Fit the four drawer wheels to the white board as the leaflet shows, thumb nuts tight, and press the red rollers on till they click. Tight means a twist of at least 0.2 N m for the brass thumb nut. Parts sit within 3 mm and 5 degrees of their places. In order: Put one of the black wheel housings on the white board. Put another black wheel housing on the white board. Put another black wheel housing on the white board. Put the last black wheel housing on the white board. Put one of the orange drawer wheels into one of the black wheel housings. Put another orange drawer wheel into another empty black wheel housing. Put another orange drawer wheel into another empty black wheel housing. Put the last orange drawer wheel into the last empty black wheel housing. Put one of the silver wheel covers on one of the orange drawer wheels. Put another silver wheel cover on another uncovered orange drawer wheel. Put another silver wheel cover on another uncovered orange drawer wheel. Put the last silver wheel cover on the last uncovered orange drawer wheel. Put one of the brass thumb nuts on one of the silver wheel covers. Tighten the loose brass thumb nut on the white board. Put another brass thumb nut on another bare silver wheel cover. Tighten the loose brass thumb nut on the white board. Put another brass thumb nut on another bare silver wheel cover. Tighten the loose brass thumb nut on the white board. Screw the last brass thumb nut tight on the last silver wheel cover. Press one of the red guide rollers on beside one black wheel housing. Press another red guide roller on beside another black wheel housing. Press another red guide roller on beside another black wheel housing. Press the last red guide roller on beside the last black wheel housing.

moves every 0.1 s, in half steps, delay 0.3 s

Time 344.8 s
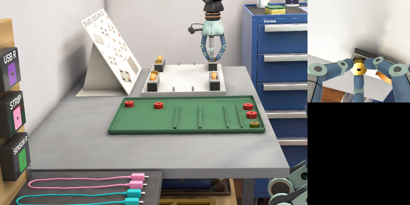C517 R555605747500600501533499595021t500482646i516509646m484509646e599486697

R500502500500618500500
R500502500500618500500
R500502500500618500500
R500502500500608500500t500505498i494496497m505496498
R500502500500590500500t500501500i499500500m501500500
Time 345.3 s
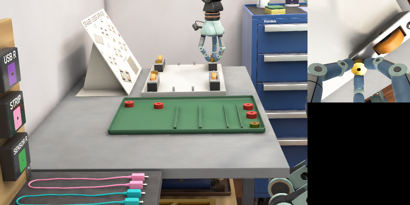C517 R555605747501600500599499513021t500482646i516509646m484509646e599486698

Rt500498500i502501500m498501500
R502500500500482502500t500497500i502502500m497501500
R502500500500430502500
R500500500500400500500
R500500500502386500500i501500500
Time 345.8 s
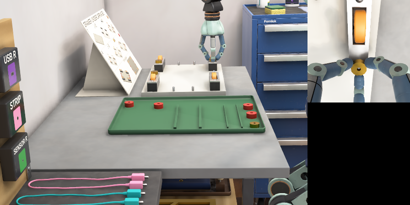C517 R555605747501600500584499446025t500480646i518510646m483510646e599486698

R500500500502382500500i501500500
R500498500500380500500t500499500m499501500
R500500500500380498500i501501500
R500500500502380500500
R500500500500380500500t500499500
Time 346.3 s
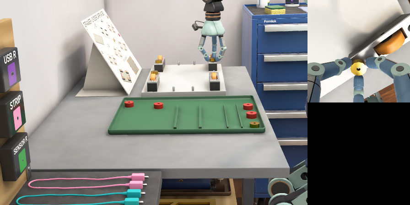C517 R555605747500600500592500539028t500478646i519511646m481511646e599486698

R500500500500382498500
R500500500500382500500
R498500500500382500500
R500500500502382500500
R500500500502382500500
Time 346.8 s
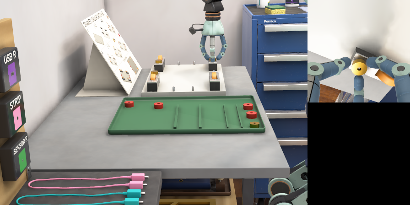C517 R555605747500600500504500600031t500477646i520512646m480512646e599486698

R500500500500380498500
R500500500500382498500
R500500500500380500500
R500500500500380500500
R500500500502382500500
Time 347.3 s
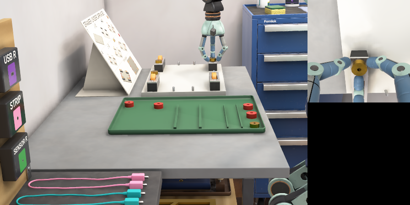C517 R555605747500600500412500548031t500477646i520512646m480512646e599486698

R500500500502382500500
R500500500502380500500
R500500500500380498500
R500500500500380498500
R500500500502380500500
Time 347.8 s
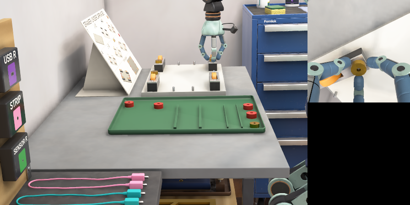C517 R555605747500600500418500442031t500477646i520512646m480512646e599486698

R500500500502380500500
R500500500500392500500
R500500500500410500500
R500502500500438500500
R500504500500474500500
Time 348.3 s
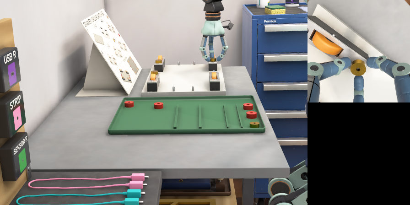C517 R555605747500600500515500401031t500477646i520512646m480512646e599486698

R500506500500494500500
hold
hold
R500496500
R500494502m499500501
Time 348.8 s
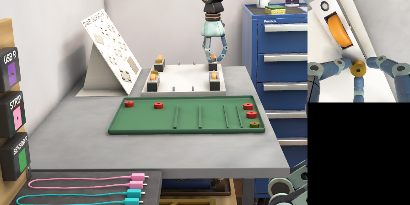C517 R555606747500600500550500413031t500477646i520512646m480512646e599486698

hold
Rt500504500i496498500m503498500
Rm504498500
Rt500504500i496498500m505498500
Rt500499500i500499500m501500500
Rt500503499i496497498m505497498
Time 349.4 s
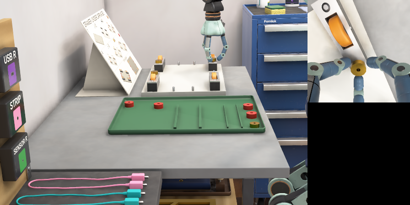C517 R555605747500600500550500413030t500477646i520512646m480511647e599486698

Rt500506497i492495495m508495495
R500502500500506500500t500507497i491495495m509495495
R500500500500530500500
R500500500500560500500i493496497
R500500500500588500500m508495496
R500500500500608500500
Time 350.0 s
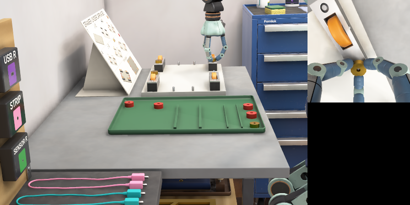C517 R555605747500600500546500411022t500481645i516509645m483510646e599486698

R500500500500616500500t500506498i490496496m509494496
R500500500500622500500t500507497i489495495m510493495
R500500500500620502500t500508496i488494494m511492494
R500500502498618502500
R500500502498620502500
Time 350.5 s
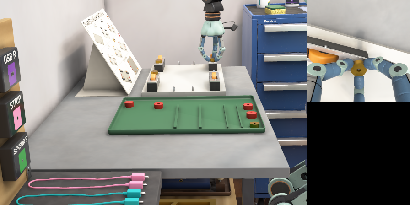C517 R555605747500600500457500410022t500481646i516509646m484510646e599486698

R500500500500618500500t500508497i487494494
R500500500500620500500
R500500502498620500500
R500500502498620502500
R500500502500620502500
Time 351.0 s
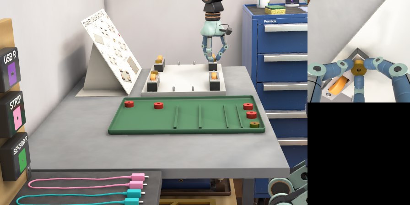C517 R555605747500600500400500499021t500482645i516509646m484510646e599486698

R502500500500620500500
R502500500500620500500
R502500502500618500500
R502500500500620502500
R502500500500620502500
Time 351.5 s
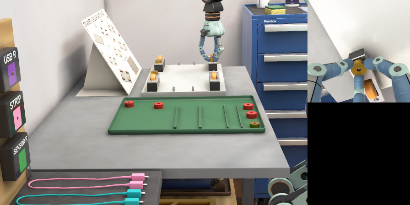C517 R555605747500600500456500590021t500482645i516509646m484510646e599486698

R502500500498618500500
R500500500498620500500i486496494m510492495
R502500500500620500500
R502500500500620500500
R502500500500620502500
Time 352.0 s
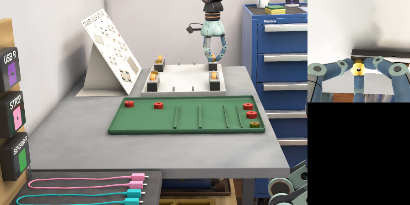C517 R555605747500600500561500579021t500481646i516509646m484510646e599486698

R502500500500620502500
R500500500500618500500t500507497i491496496m508495496
R500500500498600500500t500502499i497499499m503498499
R500500500500574500500t500499500i501501500m499501500
R500500500500514500500t500497500i503501500m498501500
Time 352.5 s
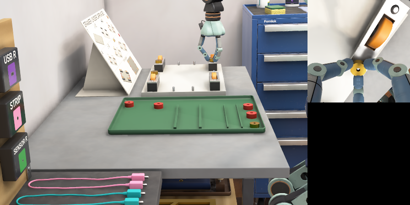C517 R555605747500600500598500480021t500481646i515509646m483509646e599486698

R500498500500454500500i502501500
R500498500502412500500
R500498500502392500500
R500500500500384498500
R500500500500382498500i502501500m499501500
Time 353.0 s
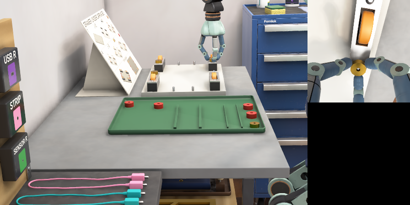C517 R555605747500600500590500456026t500478646i518510646m481510646e599486698

R500500500500380500500t500499500
R500500500500382500500
R500500500500382500500t500499501
R500500500502382500500i501501501
R500500500502380500500
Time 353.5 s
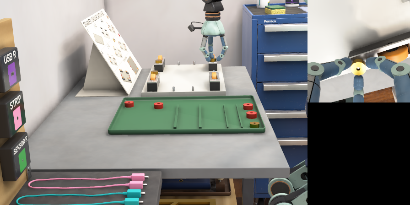C517 R555605747500600500574500567029t500478646i519511646m480511646e599486698

R500500500500380498500
R500500500500380498500
R500500500500380500500
R500500500500382500500
R500500500500380498500
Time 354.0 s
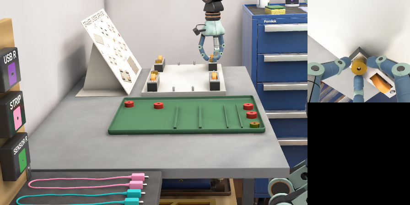C517 R555605747500600500472500596031t500477647i521512647m480511646e599486698

R500500500502380498500
R500500500502380500500
R500500500500380500500
R500500500500380498500
R500500500500380498500
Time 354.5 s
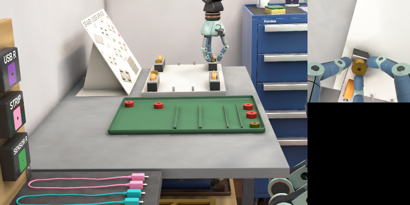C517 R555605747500600500402500518031t500477647i521512647m480511646e599486698

R500500500500380500500
R500500500500382500500
R500500500502382500500
R500500500502380500500
R500500500500384500500t500505500i495497500m504498501
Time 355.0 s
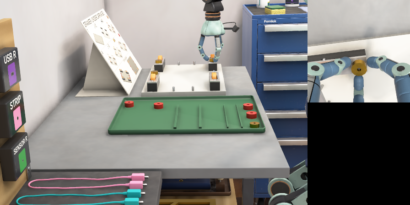C517 R555605747500600500441500419031t500477647i521512647m480511646e599486698

R500502500500400500500
R500502500502424500500t500505500i495497500m504498500
R500500500502456500500t500502499i497498498m504498498
Rt500506497i493496496m509496495
Rt500507496i492494495m510495494
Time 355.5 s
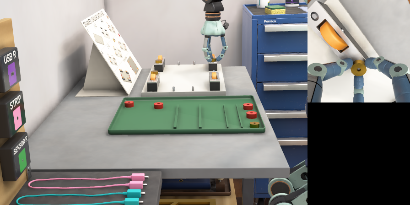C517 R555605747500600500538500407025t500480647i517510647m482510648e599486698

hold
Rm509496496
Ri493495496
hold
R500496500
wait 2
R500496500500530500500
R502498500498562500500
R502498500498590500500
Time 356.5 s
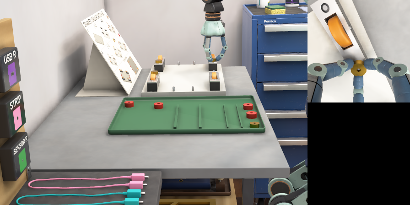C517 R555605747500600500549500413022t500481646i516510646m483509646e599486698

R502498498500608500500
R502498498500618500500t500507497i491496496m510494495
R502498498500618500500t500508496i489495495m511493494
R502498498500618500500t500509496i488494494m513492493
R500498498498620500500
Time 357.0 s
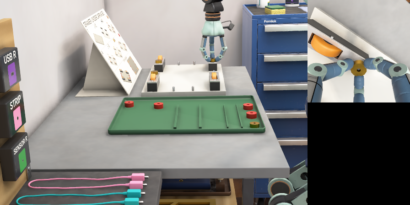C517 R555606747500600500488500401022t500481646i516509646m483510646e599486698

R500498498498618502500
R500496498500618500500
R500496498500620500500
R500498498500620500500
R500498498500620502500
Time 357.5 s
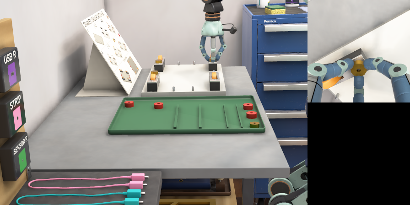C517 R555606747500600500406500466021t500482646i516509646m483510646e599486698

R498498498500620502500
R498496498498620502500
R498496498498620500500
R498498500500620500500
R498498500500620500500
